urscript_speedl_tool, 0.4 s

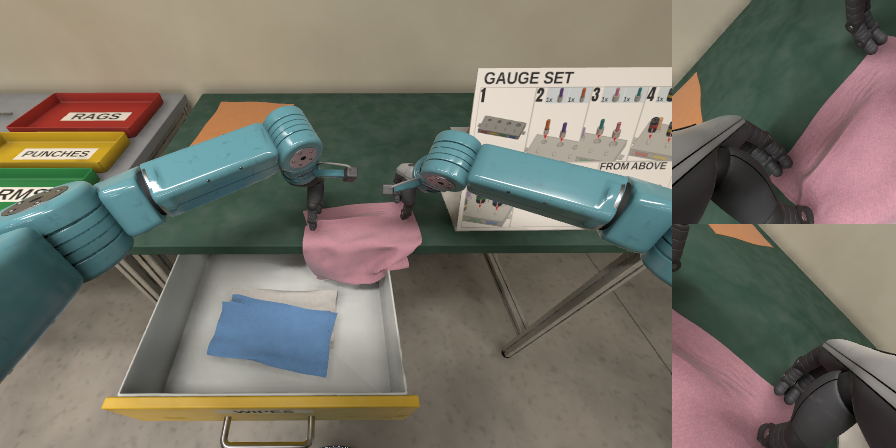R 144 446 445, 0 100 0, -4 0 100, 34, tips 15 22 125, 21 71 125, 4 71 125. L -45 440 411, -1 97 -24, -3 -24 -97, 45, tips 15 -16 124, 21 -76 125, 4 -77 125. Base. Head 0 49. Camera 1312, 0 75 66, 100 0 0

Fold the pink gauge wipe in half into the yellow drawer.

speedl(in_tool([0.000, 0.001, 0.001, 0.00, 0.00, 0.00]), a=5) # right
rq_move(161) # right
set_thumb([0.000, -0.003, 0.000]) # right
set_index([0.000, 0.002, 0.000]) # right
set_middle([-0.001, 0.003, -0.002]) # right
speedl(in_tool([0.000, -0.002, 0.000, 0.00, 0.00, 0.00]), a=5) # left
rq_move(123) # left
set_thumb([0.000, 0.000, 0.000]) # left
set_index([-0.001, -0.006, 0.002]) # left
set_middle([0.000, 0.000, 0.000]) # left
set_base([0.000, 0.000, 0.000])
set_head([0.00, 0.00])
